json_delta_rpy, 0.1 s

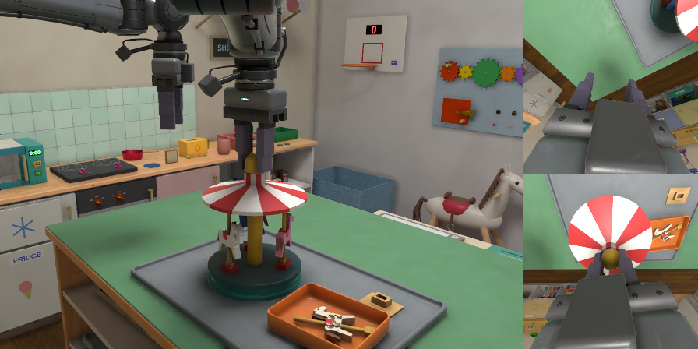R 283 -10 217, 0 0 -100, 16 -99 0, 31. L 282 240 258, 0 0 -100, -70 -71 0, 61. Base. Camera -203 -550 398, 66 71 -27, 73 -68 1

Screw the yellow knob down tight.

{"right": {"rotation": {"roll": 0.1, "pitch": 0.2, "yaw": -10.6}, "grip": 0.17}}
